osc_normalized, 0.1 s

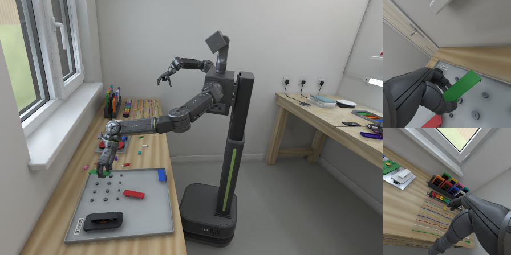R 481 -265 1083, 0 -1 -100, 100 0 0, 81, tips 13 -11 103, 20 90 104, 5 89 105, -8 34 55, -18 33 50. L 472 651 892, -1 0 -100, -1 -100 0, 26, tips 12 -19 104, 20 -58 105, 5 -58 105, -8 -35 47, -18 -36 43. Base. Camera -13 1401 1525, 14 -90 -42, -98 -19 8

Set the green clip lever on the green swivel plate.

[0.002, -0.001, -0.001, 0.000, 0.000, 0.000, -0.99, 0.000, 0.000, 0.000, 0.000, 0.000, 0.000, 0.000, 0.000, 0.000, 0.000, 0.000, 0.000, 0.000, 0.000, 0.000, 0.000, 0.000, 0.000, 0.000, 0.000, 0.000, 0.71, 0.000, 0.000, 0.000, 0.000, 0.000, 0.000, 0.000, 0.000, 0.000, 0.000, 0.000, 0.000, 0.000, 0.000, 0.000, 0.025, -0.028, -0.096]
